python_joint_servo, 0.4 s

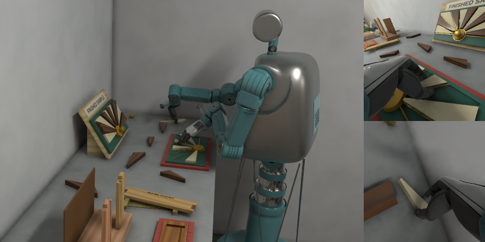R joints 56 -1 -30 49 -19 -93 63, 614 -227 776, -22 -20 -96, 67 -74 0, 17, tips 15 23 124, 16 67 125, 7 44 67. L joints 21 -3 -55 101 -43 -115 132, 429 67 791, 53 -6 -85, -11 -99 0, 18, tips 15 -24 124, 15 -70 125, 7 -44 68. Torso joints 271. Base. Camera -285 1696 1529, 38 -86 -34, -90 -43 7
right.servo_j([0.983, -0.019, -0.529, 0.850, -0.334, -1.622, 1.106])
right.gripper.move(0.017)
right.move_thumb(0.015, 0.023, 0.124)
right.move_index(0.016, 0.067, 0.125)
right.move_middle(0.007, 0.044, 0.067)
left.servo_j([0.362, -0.049, -0.960, 1.765, -0.748, -2.009, 2.296])
left.gripper.move(0.018)
left.move_thumb(0.015, -0.024, 0.124)
left.move_index(0.015, -0.070, 0.125)
left.move_middle(0.007, -0.044, 0.068)
torso.move(0.271)
base.move(0.000, 0.000, 0.000)

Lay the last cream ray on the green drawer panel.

right.servo_j([0.948, 0.020, -0.539, 1.058, -0.319, -1.721, 0.997])
right.gripper.move(0.003)
right.move_thumb(0.016, 0.034, 0.122)
right.move_index(0.016, 0.057, 0.123)
right.move_middle(0.007, 0.044, 0.063)
left.servo_j([0.348, -0.068, -0.938, 1.788, -0.785, -2.012, 2.251])
left.gripper.move(0.020)
left.move_thumb(0.016, -0.024, 0.124)
left.move_index(0.015, -0.071, 0.125)
left.move_middle(0.006, -0.044, 0.074)
